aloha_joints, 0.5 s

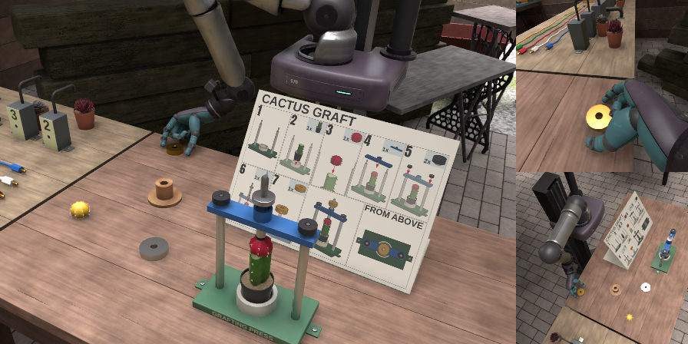R joints 77 78 -13 123 -29 -77 57, 184 -349 835, 65 -5 -76, -8 -100 0, 47, tips 15 4 124, 15 89 125, 6 43 74, -10 40 66, -22 39 60. Torso joints 812. Base. Camera 1140 333 1479, -78 -35 -52, -44 90 5
[1.342, 1.358, -0.218, 2.152, -0.503, -1.339, 0.990, 0.49, 0.015, 0.004, 0.124, 0.015, 0.089, 0.125, 0.006, 0.043, 0.074, -0.010, 0.040, 0.066, -0.022, 0.039, 0.060, 0.812, 0.000, 0.000, 0.000]

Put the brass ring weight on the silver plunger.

[1.342, 1.364, -0.217, 2.153, -0.496, -1.349, 0.982, 0.25, 0.015, 0.020, 0.124, 0.015, 0.072, 0.126, 0.006, 0.043, 0.075, -0.010, 0.040, 0.066, -0.022, 0.040, 0.059, 0.812, 0.000, 0.000, 0.000]
